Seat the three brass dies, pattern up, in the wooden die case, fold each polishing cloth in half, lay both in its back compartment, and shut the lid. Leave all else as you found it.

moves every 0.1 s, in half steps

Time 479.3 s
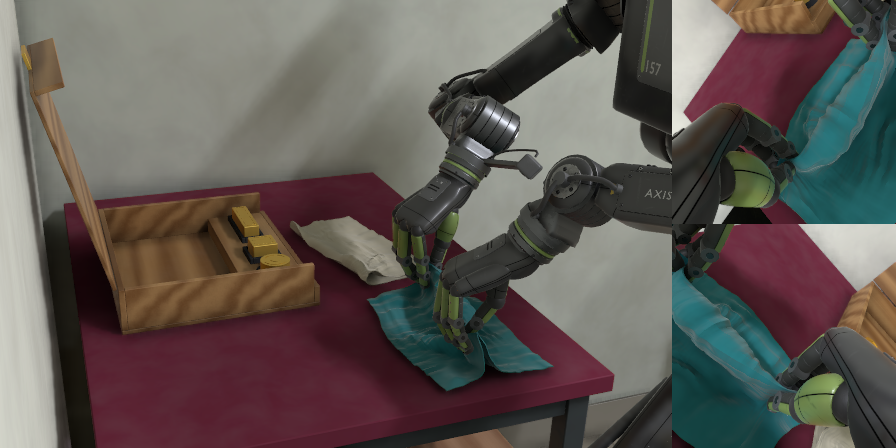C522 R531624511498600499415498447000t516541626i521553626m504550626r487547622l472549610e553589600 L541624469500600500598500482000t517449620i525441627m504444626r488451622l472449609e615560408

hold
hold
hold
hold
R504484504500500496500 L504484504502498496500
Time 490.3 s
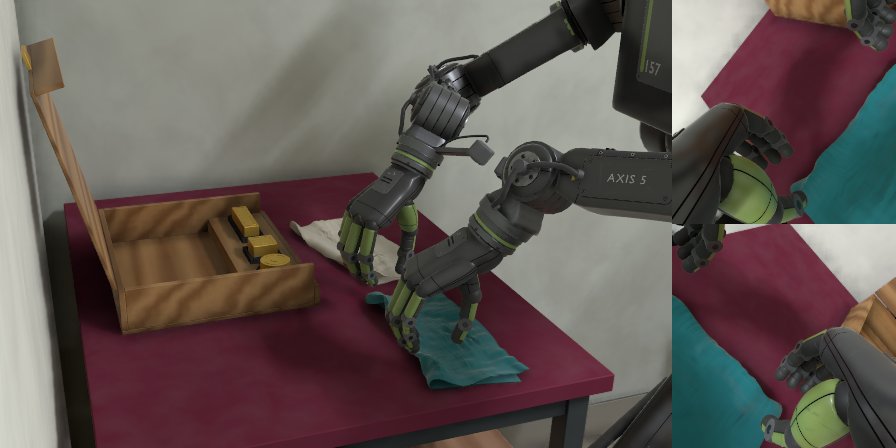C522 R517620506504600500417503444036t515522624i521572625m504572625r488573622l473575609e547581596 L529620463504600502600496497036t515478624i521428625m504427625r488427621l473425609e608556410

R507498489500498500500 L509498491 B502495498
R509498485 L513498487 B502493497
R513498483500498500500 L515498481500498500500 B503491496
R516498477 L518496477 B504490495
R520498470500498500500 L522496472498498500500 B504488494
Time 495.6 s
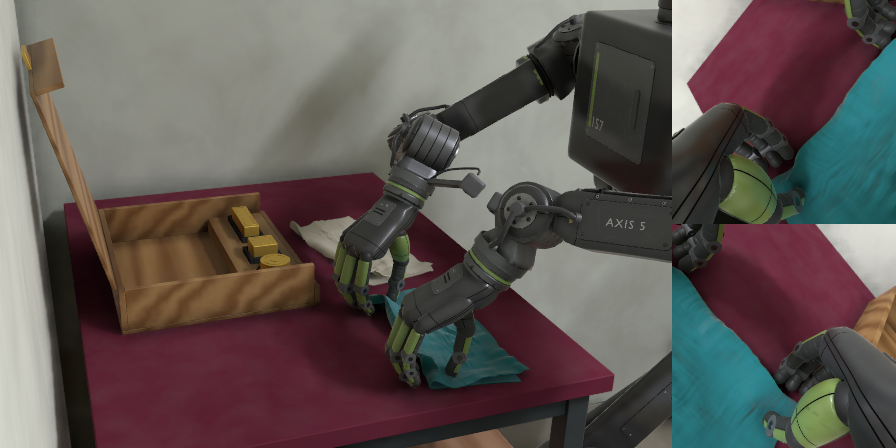C522 R515631507504600501420504441029t515525624i521569625m504569625r488570622l473572609e536603595 L529632464504600501600496500030t515475624i521431625m504431625r488430621l472428609e613571419

R500506502 L500504502
hold
hold
R504506504t501503500i500499500r500494500l500494500 L504504502t501496499r500505500l500505500
R506506504t501512498i500495499m500498500 L506506504t501487497i500504499m500503499
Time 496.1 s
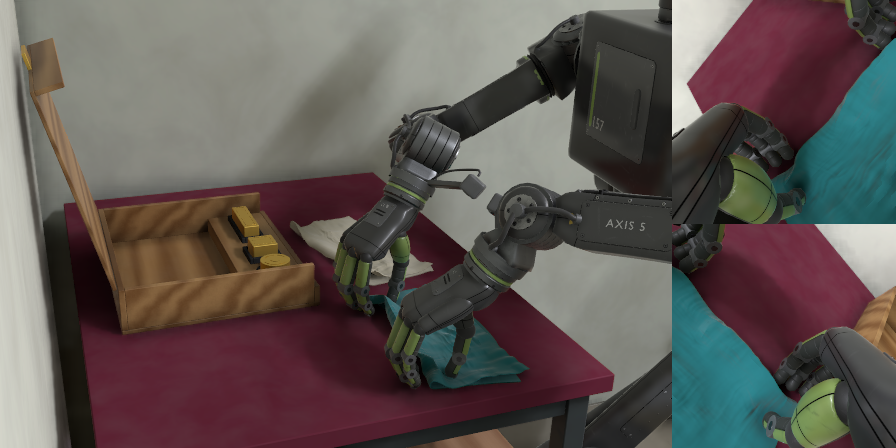C522 R515631507503600500420503441029t515525624i521568625m504569625r488569622l473571609e536603596 L529632464504600501600496500030t515475624i521431625m504431625r488431621l472429609e613571419

R506506504t502523493i500489497m500495498 L508506503t502476493i500510498m500506498
R508508505t503525491i499486496m500493498r500498500l500498500 L508506505t502476492i500512497m500507498
R510506505t503524490i499485496m500491498r500498500l500497500 L510504505t503478491i500515496m500507498r500502500l500502500
R510502505t502517492i499489496m500492498r500498500 L510502503t502483492i500514496m500507498r500503500l500503500
R508502505i500488496m500492498r500497500l500497500 L510502503r500504500l500504500
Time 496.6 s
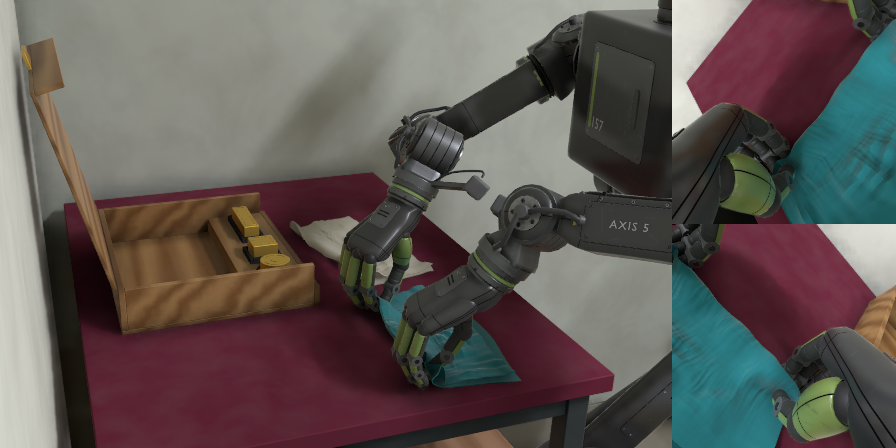C522 R516632507503600501420503440000t517546619i520560623m504562623r488563622l472564609e536603596 L530633465503600501600497500000t517451618i521438624m504440622r488437621l472435609e614571419

R508502505t502517492i500486495m500493498r500496500l500497500 L510502505t502486493i499514496m500505499r500504500
R508502505i500485495l500497500 L510502505t502485493i499516495m500505500r500504500l500503500
R508504505t502518491i499484494m501493498r500497500l500497500 L510502505t502485492m501506499l500503500
R510504503i499483494r500498500l500497500 L510504505t502484491i499517494r500503500l500503500
R510504503t502518490i499482494m501493498r500498500 L510504505t502483491i499519494m501506498r500503500l500503500
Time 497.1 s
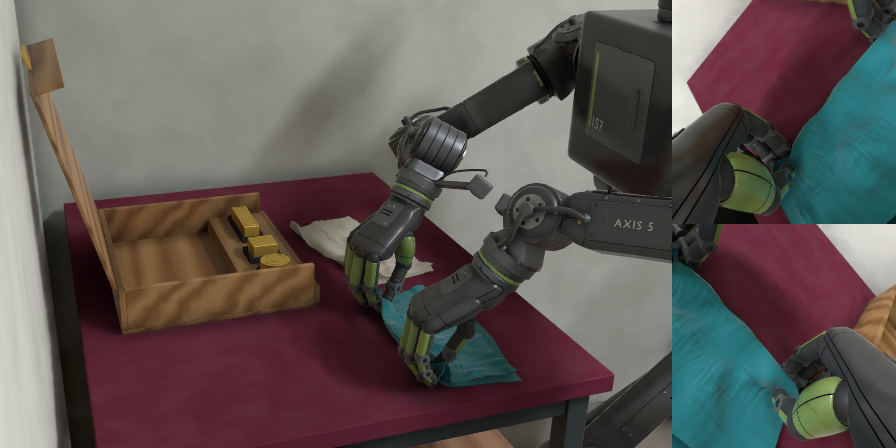C522 R517632508503600500420503441000t517547619i521561624m504560623r488558622l472560609e536604596 L531632465503600501600497500000t517451618i521438624m504442623r488442621l472440609e615571418

R510504505r500498500 L510504505
R510504505t502519490m500492498l500499500 L510504503t502482491m500507498
R508502505t502520489i499481493r500498500l500498500 L508502503t502481490i499520492m500508497r500502500l500502500
R506496504t502521489m500492497 L508496503
R504490504i499480493m500492497r500498500 L506490504t502480489i499521492m501508497r500502500l500502500
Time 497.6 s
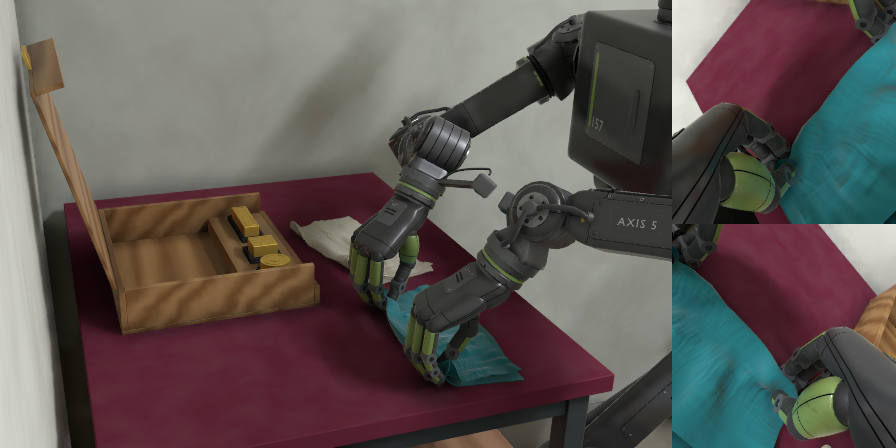C522 R519631508503600501420503441000t517546620i520560625m504559624r488556622l472557609e536604596 L533632466504600502600496500000t517451619i521438625m504443624r488445621l472443609e616571418

R502480504l500499500 L502480502
R500470502t503523488i500480492m500491497l500499500 L502470502
R500466502i500480492r500499500l500498500 L502464502i499522492r500501500l501501500
R502472502t503524487i499479491r500498500 L500470502m500509496
R502480502m501491496l501498500 L500478502
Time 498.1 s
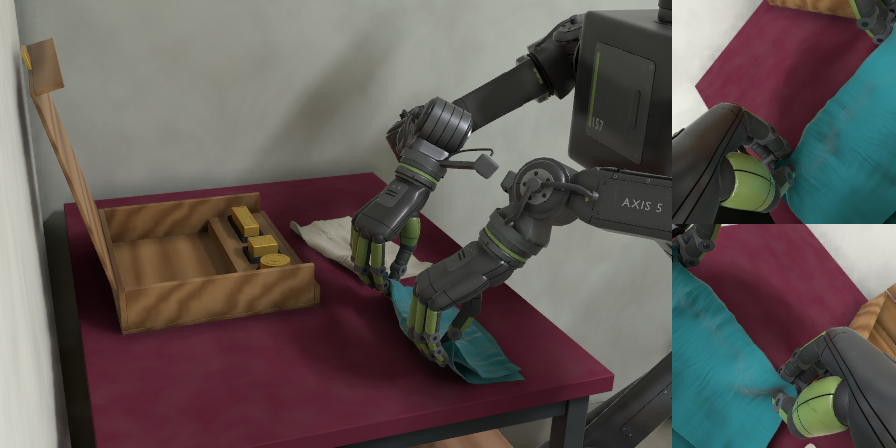C522 R519625508504600501420503440000t515546620i518560626m503558625r488553622l472555609e535601595 L533625465504600501600496500000t517451620i520439626m504444624r488446621l473444609e616569418

R500488502t503524487 Lt503478488i499522491r500501500l500501500
L502494504
Ll500501500
Li501523491r500501500
R502496502 L500496502m502509496l500501500
R500484504500500502500 L500482502498500504500
